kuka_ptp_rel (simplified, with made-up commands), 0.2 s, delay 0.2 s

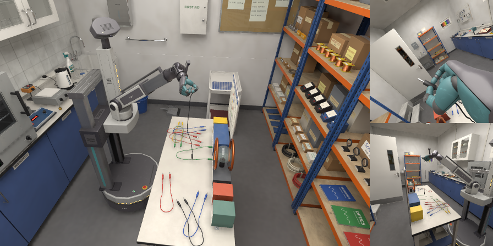R joints 25 125 188 -48 -66 117, 651 -425 597, 81 -49 -33, -52 -86 0, 0, tips 20 36 104, 19 58 103, 7 32 70, -8 29 64, -17 31 56. Torso joints 611. Base. Camera 644 -1469 1152, -4 81 -59, 100 6 1

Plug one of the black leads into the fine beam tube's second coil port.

PTP_REL {A1 3.42, A2 -2.00, A3 5.2, A4 5.48, A5 2.04, A6 -5.46}
GRIP(0.3)
SET_thumb({thumb_x -0.1, thumb_y 0.9, thumb_z 0.2})
